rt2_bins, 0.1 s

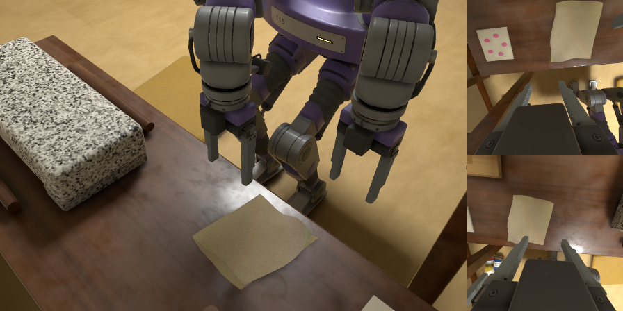R 482 219 143, 0 3 -100, 0 -100 -3, 69. L 378 391 152, 0 0 -100, 0 -100 0, 57. Camera 823 565 657, -50 -49 -71, -70 71 0

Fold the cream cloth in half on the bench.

0 122 131 116 138 128 128 121 133 121 116 128 128 128 159
